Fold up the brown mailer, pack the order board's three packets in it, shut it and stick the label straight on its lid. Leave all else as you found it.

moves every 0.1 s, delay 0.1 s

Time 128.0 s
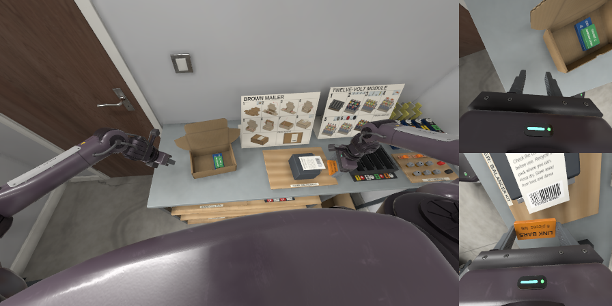C558 R624669336500600501519499598081e619554277 L425657337515594529594496466040e376572255 E488558

R439491516499518500500
R436498518500519500500
R435500516500519500500e484508529
R436499514500519500500e481508531
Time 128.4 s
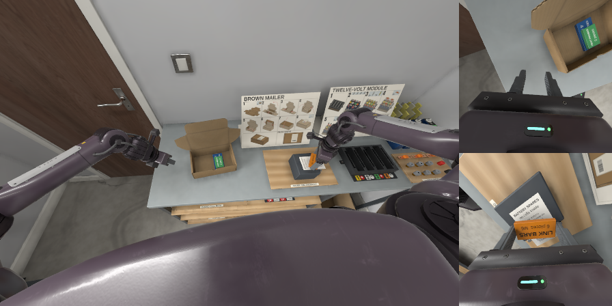C558 R594666343500600500548500588081e615555284 L425657337515594529594496466040e377572255 E488558

R437498515501519500500e478510531
R437499515500519501500
R436499516500519501500
R436500515500519500500
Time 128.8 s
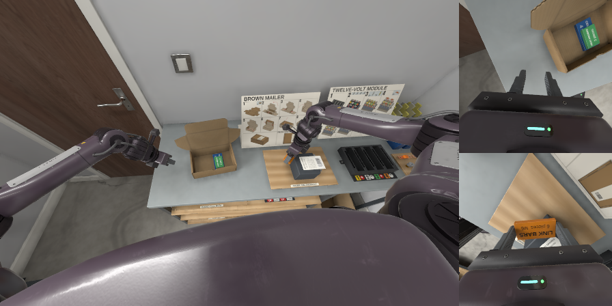C558 R570666350499600500568500573081e608559294 L425657337515594529594496466040e376572255 E488558

R436499515500519500500
R437499515500519500500e457511531
R436500511500517500500
R436500507501515500500
